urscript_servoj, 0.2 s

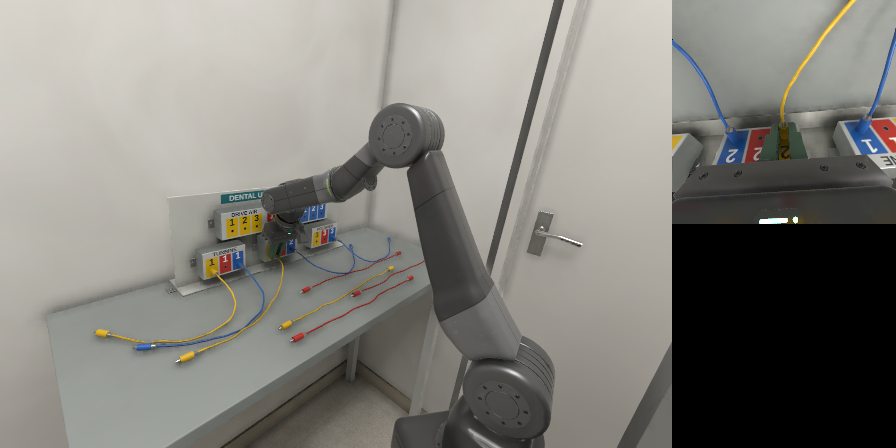R joints -40 40 71 -4 45 10, 607 353 909, 35 22 -91, -53 85 0, 11. Torso joints 345. Base. Camera -253 387 1298, 92 -23 -31, -22 -97 8
servoj([-0.6903, 0.7050, 1.2412, -0.0745, 0.7807, 0.1687])
rq_move(228)
set_torso([0.345])
set_base([0.000, 0.000, 0.0000])

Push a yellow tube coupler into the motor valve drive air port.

servoj([-0.6868, 0.7193, 1.2243, -0.0830, 0.7197, 0.1738])
rq_move(254)
